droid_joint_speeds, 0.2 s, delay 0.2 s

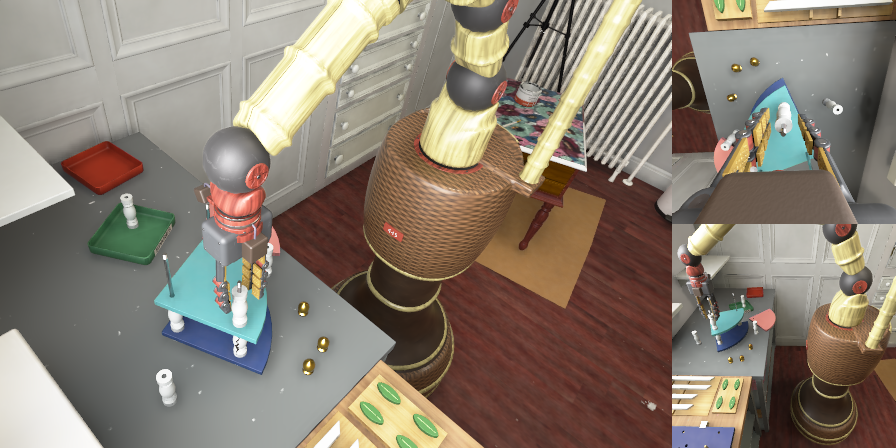R joints 0 29 22 76 0 54 -90, 701 0 987, -1 0 -100, 100 1 -1, 45. Torso joints 244. Base. Camera 994 368 1628, -59 -41 -70, -67 73 14

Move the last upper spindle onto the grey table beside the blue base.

[0.00, 0.01, 0.01, 0.00, 0.00, -0.03, 0.00, 0.66, 0.000, 0.000, 0.000, 0.00]
